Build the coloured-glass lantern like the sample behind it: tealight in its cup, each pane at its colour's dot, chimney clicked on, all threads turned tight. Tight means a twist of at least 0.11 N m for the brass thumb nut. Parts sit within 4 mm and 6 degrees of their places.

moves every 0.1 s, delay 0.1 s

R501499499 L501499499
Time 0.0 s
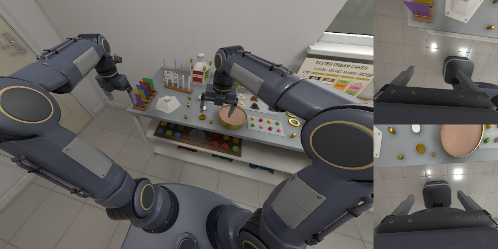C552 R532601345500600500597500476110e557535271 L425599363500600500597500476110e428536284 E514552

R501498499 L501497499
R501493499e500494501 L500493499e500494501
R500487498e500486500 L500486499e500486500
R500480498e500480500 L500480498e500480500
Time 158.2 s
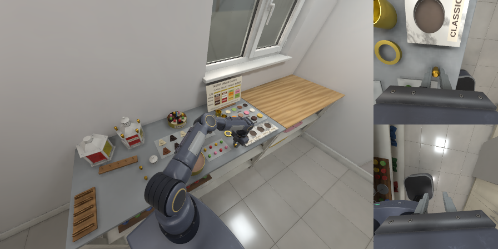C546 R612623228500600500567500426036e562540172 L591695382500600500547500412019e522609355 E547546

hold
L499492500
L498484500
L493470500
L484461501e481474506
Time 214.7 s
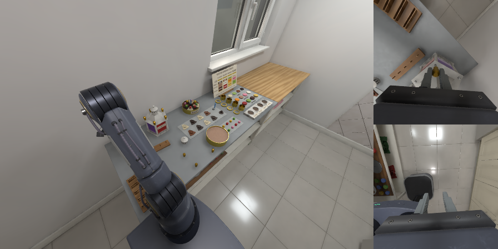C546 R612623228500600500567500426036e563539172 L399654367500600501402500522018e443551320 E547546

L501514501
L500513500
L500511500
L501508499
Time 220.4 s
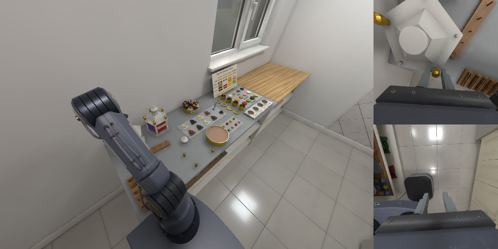C546 R612622228500600500567500426036e563539172 L399662368500600500590500457027e437554319 E547546

L500499499500439500500
L500499499500438500500
L501499499500438500500
L501499499500438500500
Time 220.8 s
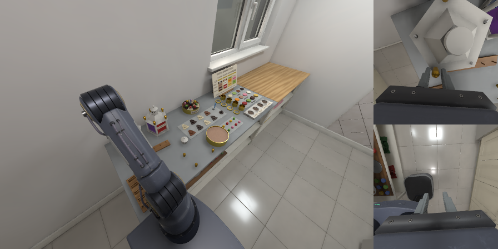C546 R612622228500600500567500426036e563539172 L399662368500600500591500541027e440554323 E547546

L501499499500438500500
L500499499500437500500e505501505
L500500500500437500500
L500500499500437500500
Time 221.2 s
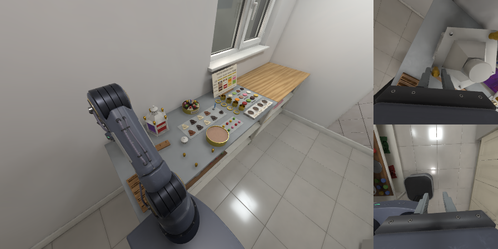C546 R612622228500600500567500426036e563539172 L399662368500600500527500596027e443554326 E547546

L501499499501437500500
L501499499500438500500
L500499499500438500500
L500500499500439500500
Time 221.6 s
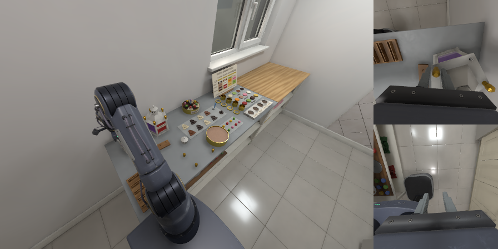C546 R612622228500600500567500426036e563539172 L399661368501600500442501581027e447554328 E547546

L500500499500440500488
L501500499500448500500e505501505
L500499500500461500500
L500499499500491501500
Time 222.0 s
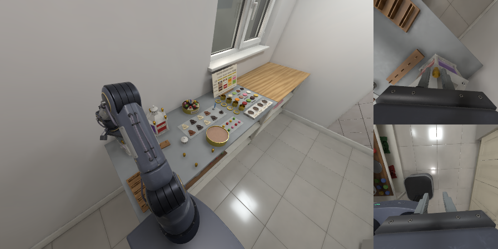C546 R612622228500600500567500426036e563539172 L399662368501600500401501517026e449555332 E547546

L501499499500520500500
L501499499500544500500
L501499499500556500500
L501499499500561500496
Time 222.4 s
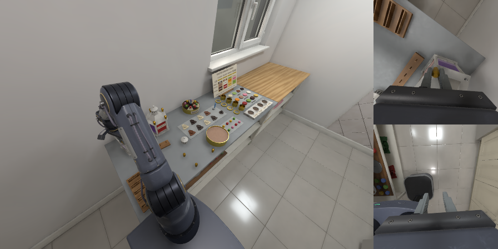C546 R612622228500600500567500426036e563539172 L399662368500600500413500549018e449555331 E547546

L501499499500561500500
L501499499500563500500
L501499499500563500500e490499491
L501499499500563500500
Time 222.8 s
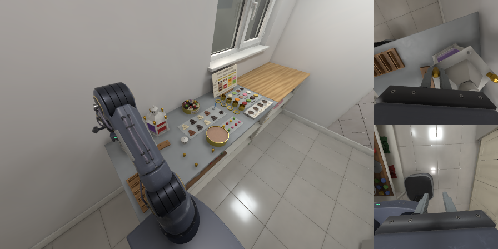C546 R612622228500600500567500426036e563539172 L399662368500600500481500598018e446554328 E547546

L501499499500562500500
L501499499500562500500
L501499499500563500500
L501499499500561500500
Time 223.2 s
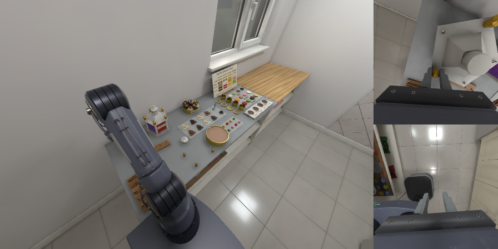C546 R612622228500600500567500426036e563539172 L399662368500600500563500578018e443554325 E547546

L501499499500563500500
L501499499500562500500e490501491
L501499499500563500500
L501499499500562500500
